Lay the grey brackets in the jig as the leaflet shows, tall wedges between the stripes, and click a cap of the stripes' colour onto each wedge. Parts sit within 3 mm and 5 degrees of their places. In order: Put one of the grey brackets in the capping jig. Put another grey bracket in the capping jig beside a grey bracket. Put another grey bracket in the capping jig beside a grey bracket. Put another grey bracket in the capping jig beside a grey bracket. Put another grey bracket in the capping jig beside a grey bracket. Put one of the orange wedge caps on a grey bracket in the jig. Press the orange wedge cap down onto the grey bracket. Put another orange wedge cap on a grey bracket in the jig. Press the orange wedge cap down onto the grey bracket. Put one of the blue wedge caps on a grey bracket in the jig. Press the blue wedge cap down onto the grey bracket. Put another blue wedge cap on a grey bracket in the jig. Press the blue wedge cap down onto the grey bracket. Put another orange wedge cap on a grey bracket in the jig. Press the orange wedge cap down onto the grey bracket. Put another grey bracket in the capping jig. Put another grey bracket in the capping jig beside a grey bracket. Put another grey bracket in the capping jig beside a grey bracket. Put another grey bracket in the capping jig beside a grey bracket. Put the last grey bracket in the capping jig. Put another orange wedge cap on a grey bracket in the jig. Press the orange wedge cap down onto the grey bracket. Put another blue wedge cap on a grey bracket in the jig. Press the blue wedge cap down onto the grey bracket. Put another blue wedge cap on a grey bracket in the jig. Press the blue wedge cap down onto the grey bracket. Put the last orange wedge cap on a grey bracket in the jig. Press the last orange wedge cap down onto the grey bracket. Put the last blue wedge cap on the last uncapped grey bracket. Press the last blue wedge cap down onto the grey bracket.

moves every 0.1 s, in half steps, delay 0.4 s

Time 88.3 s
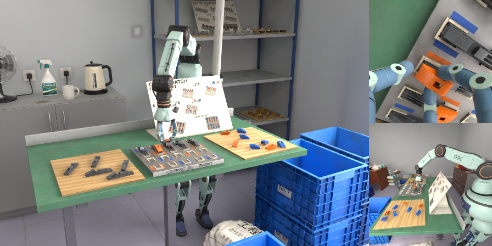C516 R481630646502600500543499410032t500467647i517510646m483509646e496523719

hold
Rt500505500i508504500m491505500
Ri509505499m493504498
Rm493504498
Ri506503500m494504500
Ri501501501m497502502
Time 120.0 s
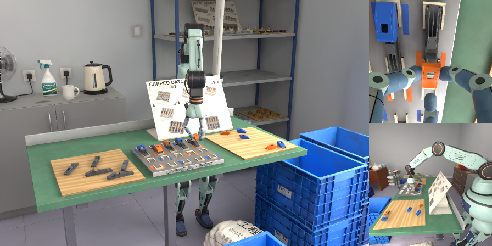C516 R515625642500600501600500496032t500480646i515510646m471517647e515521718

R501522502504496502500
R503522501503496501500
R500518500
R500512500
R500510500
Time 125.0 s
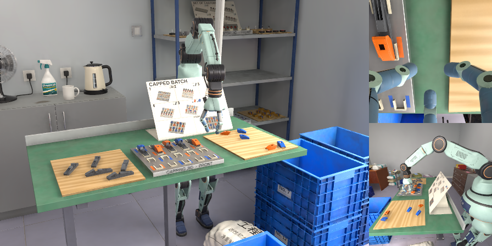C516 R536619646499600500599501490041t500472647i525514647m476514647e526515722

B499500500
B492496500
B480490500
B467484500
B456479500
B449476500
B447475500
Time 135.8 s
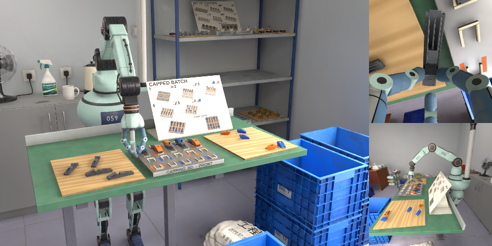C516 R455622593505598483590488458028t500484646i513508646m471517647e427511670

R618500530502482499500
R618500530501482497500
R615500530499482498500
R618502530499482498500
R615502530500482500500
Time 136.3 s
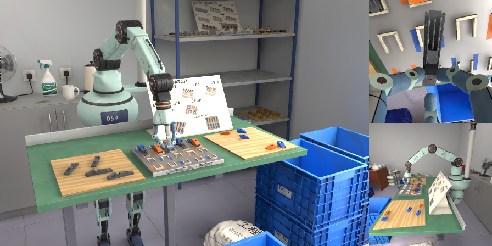C516 R487621601507599485596489474027t500484646i513508646m471517647e442515674

R601506526500484500500
R579510521499486498500
R555520513499490498500
R533526508499494498500
R515522502
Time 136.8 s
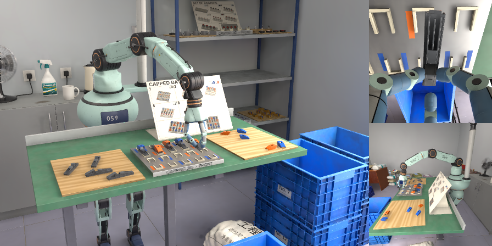C516 R518622610509599487599489490027t500484646i513508646m471517647e458529679

R504512500
hold
R500502500
hold
hold
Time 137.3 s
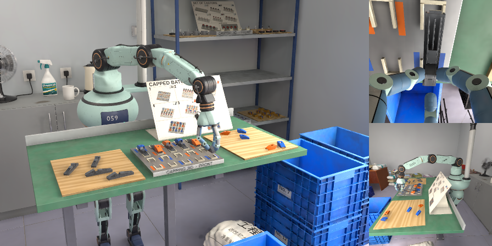C516 R529626612511599487599489497027t500484646i513508646m471517647e464542681

R498510501502498499500
R498520504503498501500
R498522504
R499518503
R500512500
R500510500
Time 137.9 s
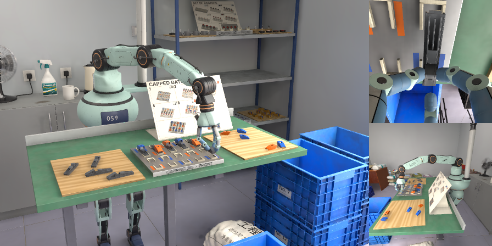C516 R529628612512599488599488497027t500484646i513508646m471517647e464543681

R500506500
hold
hold
hold
Rt500489500i509505500m505497500
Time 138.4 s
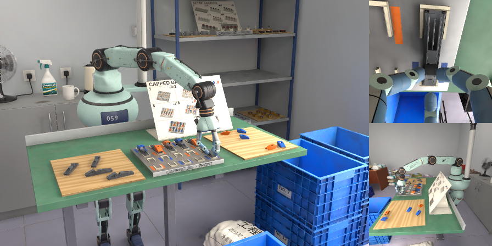C516 R529632613511599488599489497028t500484646i513508646m471517647e464546680

Rt500488499i507504499
Rt500491497i507504499
Rt500492500i510506500
Rt500497502i506503501
Rt500498502
Rt500501501
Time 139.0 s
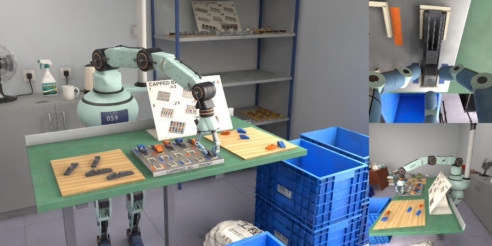C516 R529632613511599488599489497035t500475646i518511646m474515647e464546680

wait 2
R500482500
R497466499
R486458500500506500500
R468462501502512499500
R444468502504520500500
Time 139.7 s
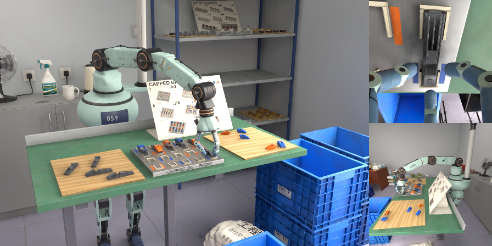C516 R529632613511599488599489497041t500472646i525515646m476514647e464546680

R418476501507528500500
R397486501509538499500
R383494502509544499500
R379500502507544500500
R377500504507544500500
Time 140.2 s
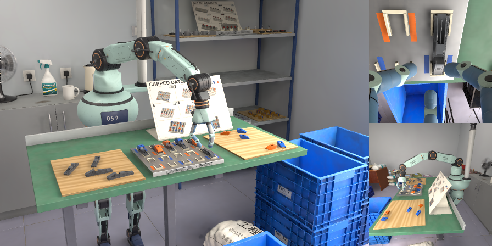C516 R522623613511599489599488489041t500472646i525515646m476514647e461531680

R377500504507544500500
R379498502508546502500
R376498502508546502500
R378500501507544500500
R379500502507544503500
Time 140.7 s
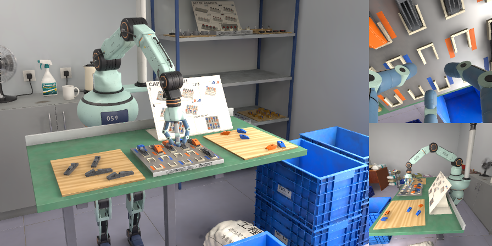C516 R491622613508599491587489451041t500472646i525515646m476514647e446511679

R379500502507546503500
R378500501507546503500
R378500501507546503500
R379504502505544504500
R382508503504544502500
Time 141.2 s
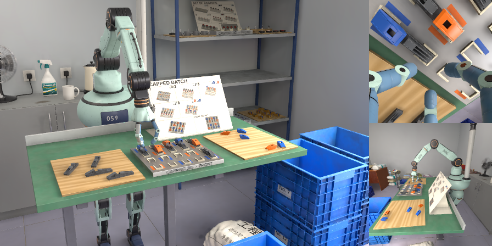C516 R458621614505600495558493419041t500472646i525515646m476514647e430501677

R395518502504540502500
R416526501502530503500
R443530503502520503500
R468526501502512503500
R486518500501506502500
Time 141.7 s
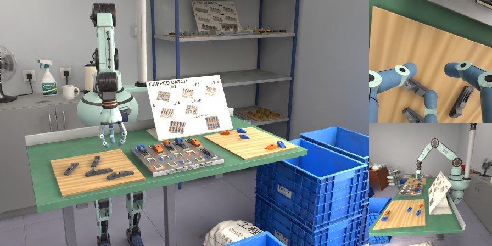C516 R425622615502600498519498402041t500472646i525515646m476514647e414497675

hold
hold
hold
R501514497
R500528496
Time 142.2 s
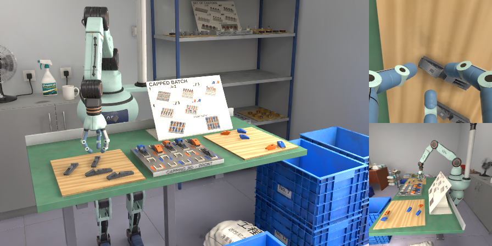C516 R411629615500600500501500400041t500472646i525515646m476514647e408501672

R499530498
R500522500
R500514500
R500508500
hold
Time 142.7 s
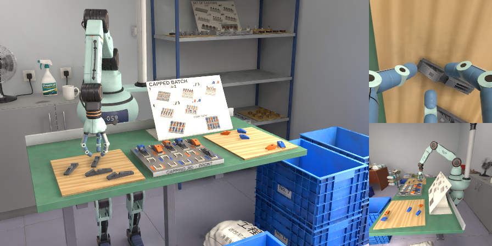C516 R411633614500600500501500400041t500472646i525515646m476514647e408503670

hold
R500500500
hold
Rt500494500i492495500m508495499
Ri492495501m509494500
Ri492495501m509494500
Ri493496500m506497500
hold
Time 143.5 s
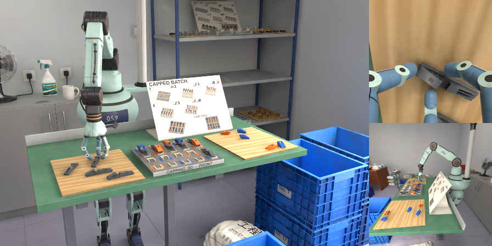C516 R411636614500600500501500400041t500472646i525515646m476514647e408506669

hold
Ri498498499m502499499
Ri497498498m503499499
Ri496497498m504498499
Ri495498497m505498498
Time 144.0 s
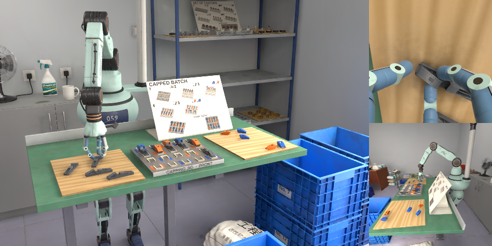C516 R411636614500600500502500400030t500466647i515509647m485508647e408506669

Ri494499498
Ri493500498m506500498
hold
R500496500
R500482500
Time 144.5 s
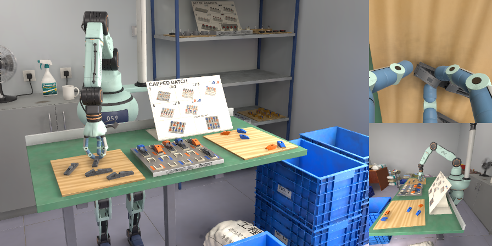C516 R411636614500600500502500400028t500466646i514507646m486507647e408506669

R503466501
R513460501500498500500
R529460501500496500500
R553462502500494500500
R578464503500490500500
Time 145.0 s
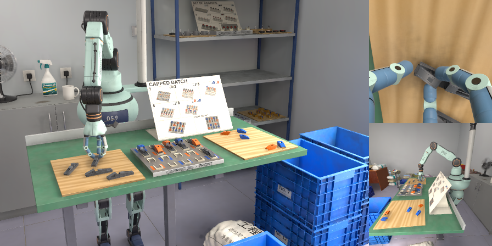C516 R411634614500600500502500400028t500466646i514507647m486507647e408504670

R598474505500488500500
R609486505500486500500
R615496503500486500500
R616500505502486499500
R616500505502486499500
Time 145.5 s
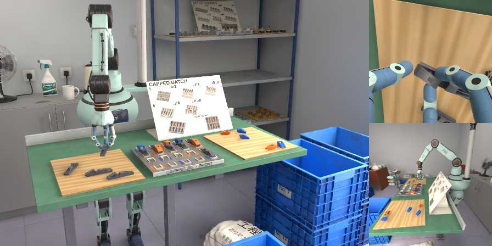C516 R422623615500600500507500400028t500466646i514507647m486507647e414498675

R616500505499486498500
R614500505499486498500
R616500505500486500500
R616502505500486500500
R614502505499486498500
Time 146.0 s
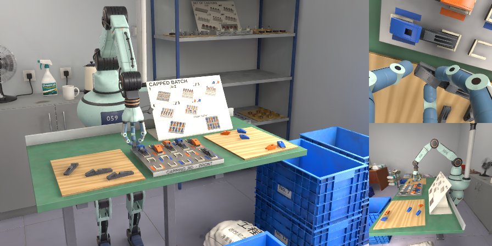C516 R453621616499600500519500402028t500466646i514508647m486507647e429501677

R616502505501486497500
R614502505501486497500
R596506503499488498500
R578512503499490498500
R554520504499492498500
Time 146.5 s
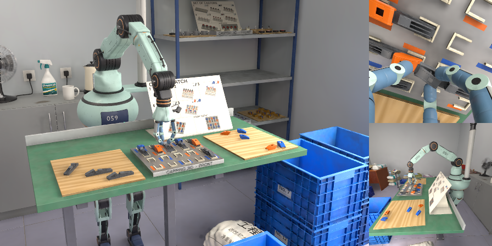C516 R484621618499600500532500405028t500466646i514508647m486507647e445511678

R532526502
R514522500500498500500
R504514500
R500504500499500498500
hold
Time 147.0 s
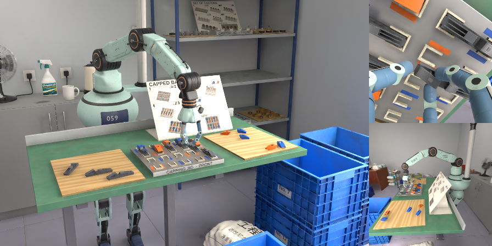C516 R508624619500600500542500409028t500466646i514508647m486507647e457525679

hold
hold
R500510500499502498500
R498520501498504497500
R498522501
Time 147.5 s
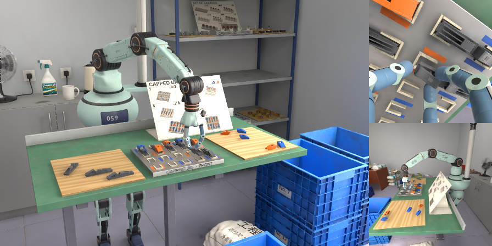C516 R509627619500600500543500410028t500466646i514508647m486507647e458528679

R500516500
R500514500499500498500
R500512500
hold
hold
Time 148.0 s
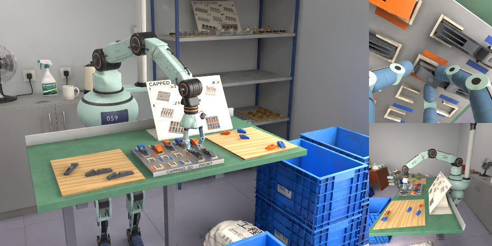C516 R509630619501600499541498409028t500466646i514508647m486507647e458529679

hold
Rt500506500i508505499m492505499
Ri507504499m493504499
Ri508504499m492504499
Ri509505500m491505500
Ri505503501m495503501
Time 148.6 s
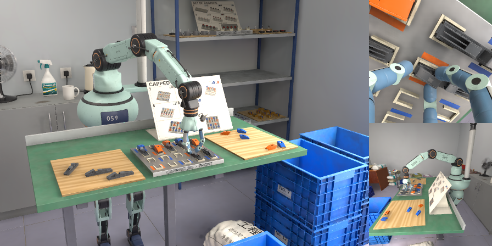C516 R509633619502600498541498409028t500466646i514508647m486507647e458530679

hold
hold
hold
hold
R500482500
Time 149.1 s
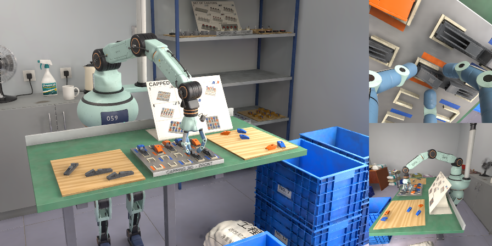C516 R509633619502600498541498409040t500472646i524514646m476513646e458530679

R499466498
R489460493500502500500
R475462483498504501500
R452468469498508501500
R432476455498512501500
R416488444498514501500
R406494436497516502500
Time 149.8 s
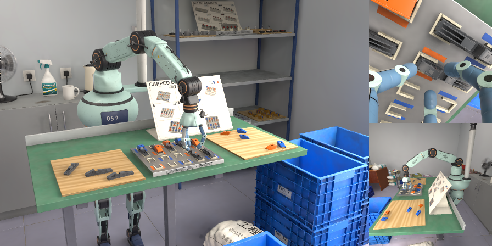C516 R509627619502600498540497409041t500472646i525514647m475514647e457526679

R400500435497516502500
R398500434497516502500
R400500435497516502500
R399500433497516502500
R399500433497516502500
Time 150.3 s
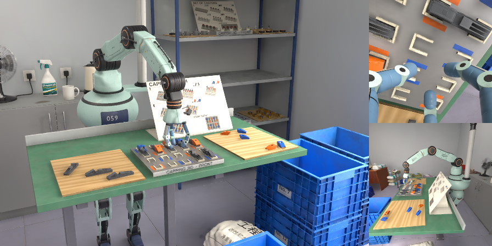C516 R490621606501600496530496405041t500472646i525514647m475514647e447521674

R398500434496518500500
R400504435496516500500
R403508435497516502500
R414518445497514502500
R430526456496512500500
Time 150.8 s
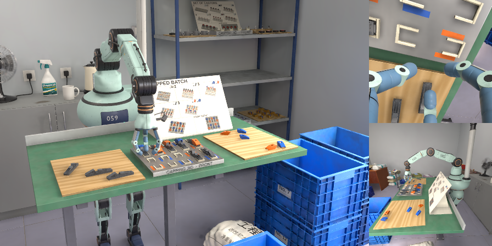C516 R462621588499600493515494401041t500472646i525514647m475514647e433524666

R452530469496508500500
R474530481498504501500
R489518490
hold
hold
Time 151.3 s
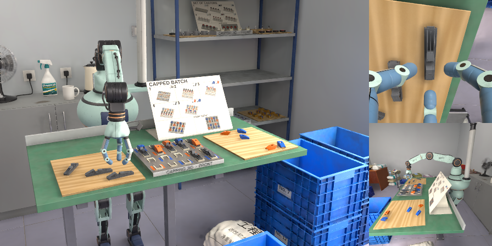C516 R438625572498600491502491400041t500472646i525514647m475514647e421537659

hold
R500514500
R503526501
R503528501
R500520500
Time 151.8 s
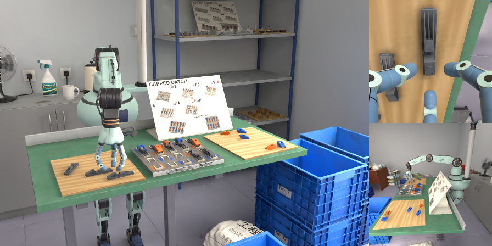C516 R434629570497599490500490400041t500472646i525514647m475514647e419543658

R498514501
R500508500
hold
hold
R500500500
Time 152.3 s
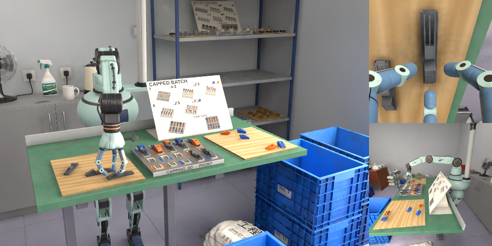C516 R435634570497599490500490400041t500472646i525514647m475514647e420547657

hold
Rt500510500i492495500m495503500
Rt500513500i491495501
Ri491495500m496503500
Ri493496500
Ri496498499
Ri496498499
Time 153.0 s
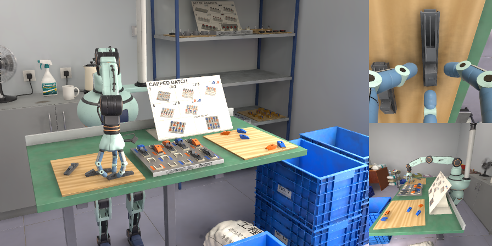C516 R435635570497599490500490400039t500474647i524513647m475514647e420547657

Rt500501500i495497498
Rt500502500i494496498
Ri494496497
Rt500503499i494496497
Rt500504498i495495496
